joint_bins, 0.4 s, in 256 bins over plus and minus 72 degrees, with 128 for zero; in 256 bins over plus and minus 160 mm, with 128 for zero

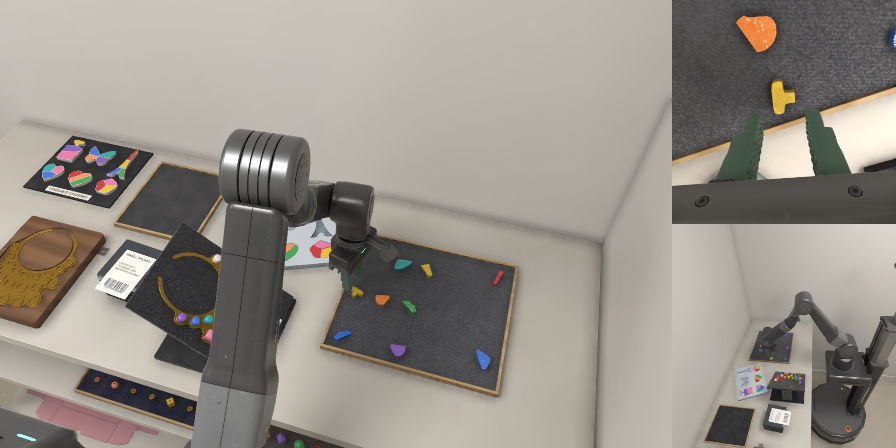R joints -3 49 82 0 48 110, 593 -33 59, 0 1 -100, -96 29 0, 33. Torso joints 509. Base. Camera -178 -249 1084, 65 21 -73, 29 -96 -2

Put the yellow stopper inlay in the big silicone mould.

130 128 129 128 126 128 77 128 128 128 128
